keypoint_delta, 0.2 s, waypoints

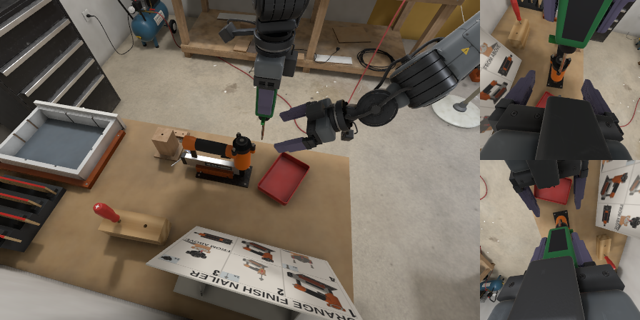R 54 355 378, 0 100 0, -22 0 -97, 46. L 104 450 365, -80 57 18, 22 0 97, 94. Base. Camera 1544, -1 85 53, 100 2 0

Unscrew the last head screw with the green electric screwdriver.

R500500501498500489503500509 L491492504 B500500500
